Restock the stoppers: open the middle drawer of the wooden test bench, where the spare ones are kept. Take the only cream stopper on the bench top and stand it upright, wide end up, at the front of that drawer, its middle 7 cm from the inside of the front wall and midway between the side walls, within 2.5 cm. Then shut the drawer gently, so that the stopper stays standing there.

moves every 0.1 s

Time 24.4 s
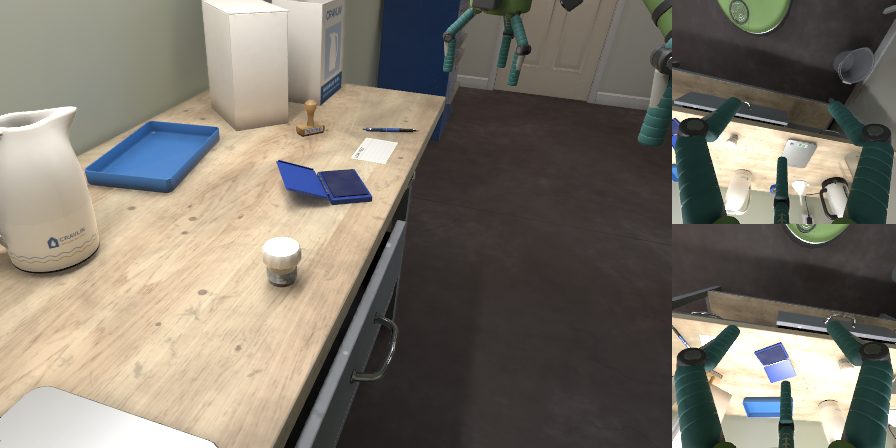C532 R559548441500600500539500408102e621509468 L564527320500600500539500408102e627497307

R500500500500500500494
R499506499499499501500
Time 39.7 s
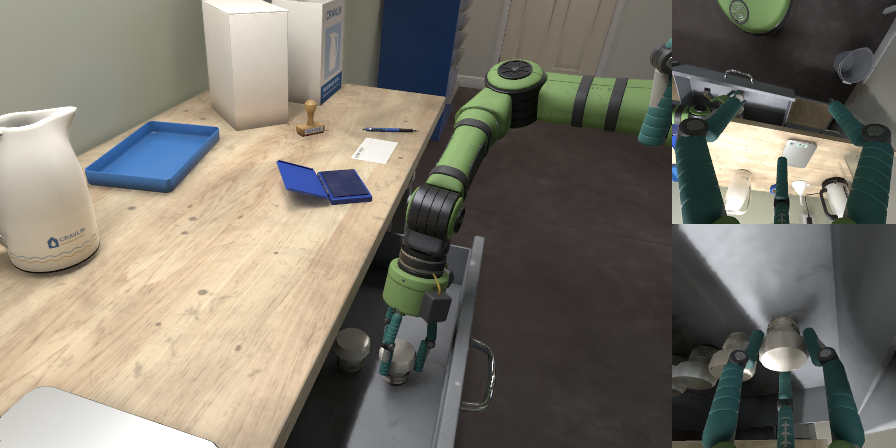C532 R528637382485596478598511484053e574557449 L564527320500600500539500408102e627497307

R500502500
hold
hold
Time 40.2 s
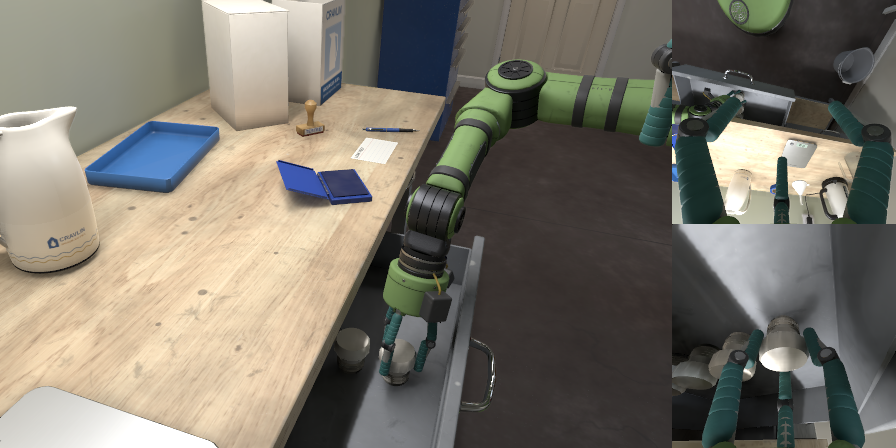C532 R528637382486597478598511484058e574557449 L564527320500600500539500408102e627497307

R500500500
R500499500
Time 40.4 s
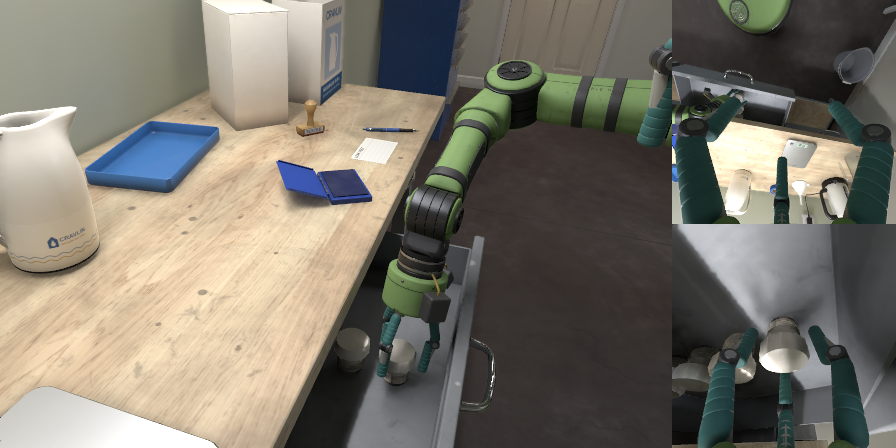C532 R528637382486597478598510484066e574557448 L564527320500600500539500408102e627497307

hold
hold
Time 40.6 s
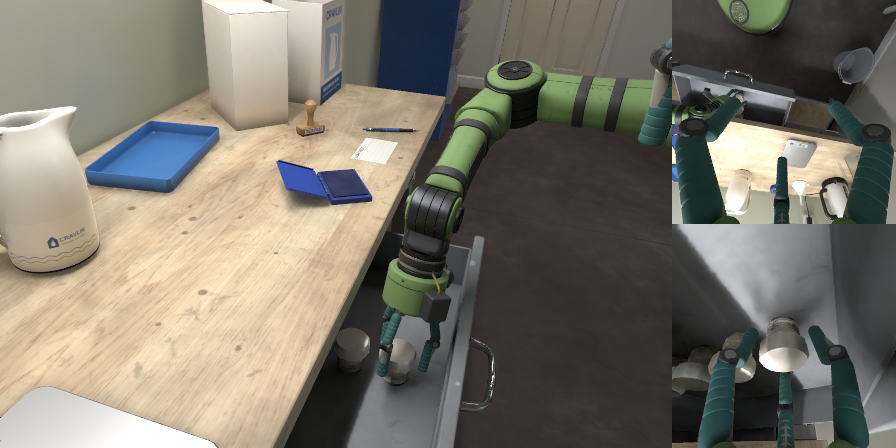C532 R528637382486597478598511484066e574557448 L564527320500600500539500408102e627497307

hold
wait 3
R502490502
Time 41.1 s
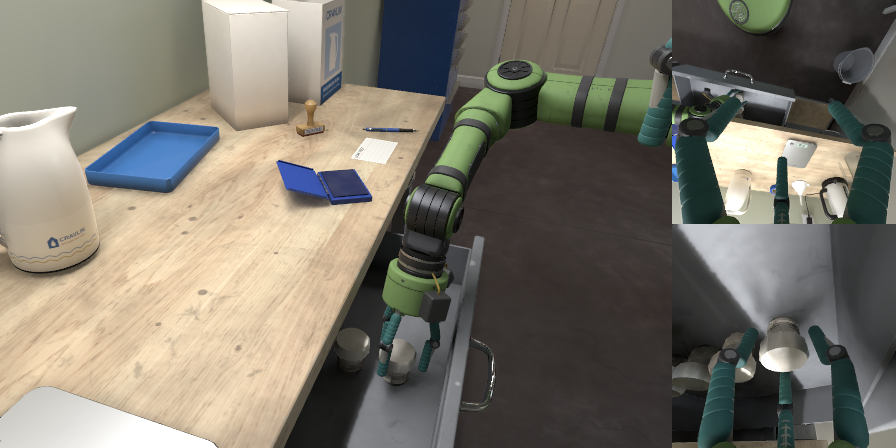C532 R528637382486597478598511484066e574557448 L564527320500600500539500408102e627497307

R503479504501500501500
R505461504504502501500e503482507
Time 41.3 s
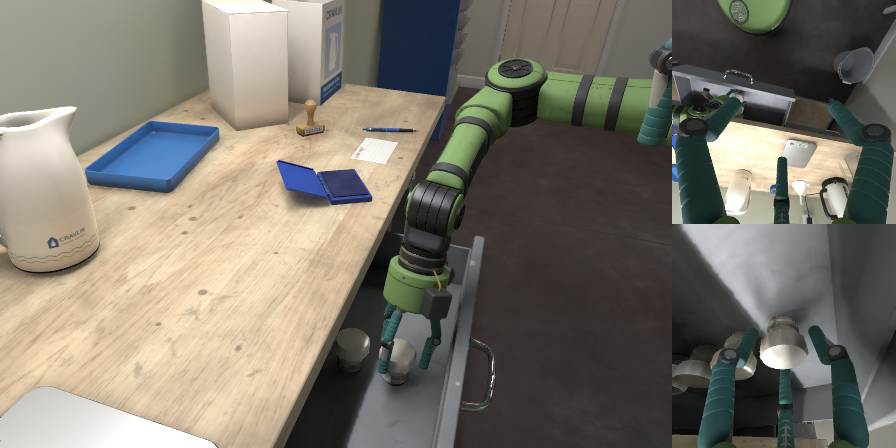C532 R529635383486597478598511484066e574557449 L564527320500600500539500408102e627497307

R507448502508504502500
R513443496513507504500
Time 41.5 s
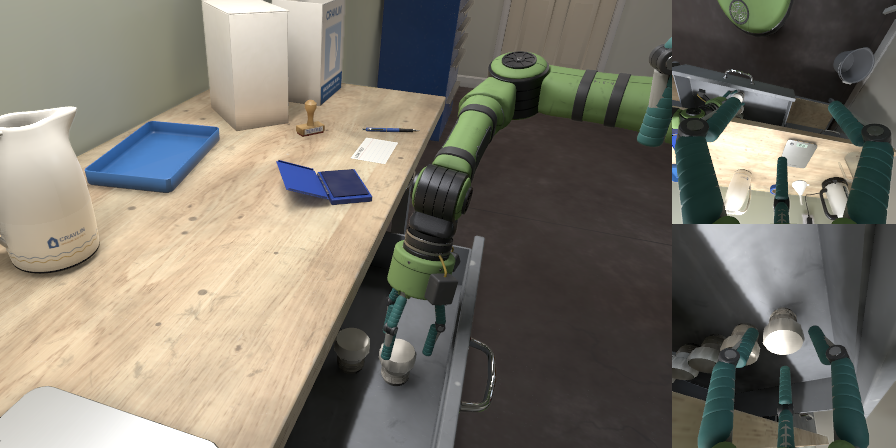C532 R530628383485597481598512483066e575553451 L564527320500600500540500408102e627497307

R520446490517509506494
R532459485519511509500
